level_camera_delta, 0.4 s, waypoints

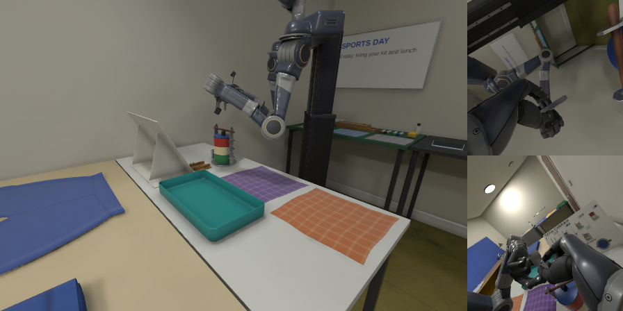R -45 52 1166, 30 19 -94, -95 -8 -31, 1, tips 15 35 124, 16 58 126, 6 44 67, -10 40 59, -21 40 54. L -41 78 1148, -32 25 91, -95 -9 -31, 9, tips 15 -35 124, 24 -59 125, 6 -59 125, -10 -42 56, -22 -42 51. Base. Camera 399, 0 32 95, 100 0 0

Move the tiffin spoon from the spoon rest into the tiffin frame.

R500500500500500500499t501509497i501491497m500500497r500501498l500502497 L500500500500500500508t500505500i500496500m500496500r500500500l500500500 B500500500
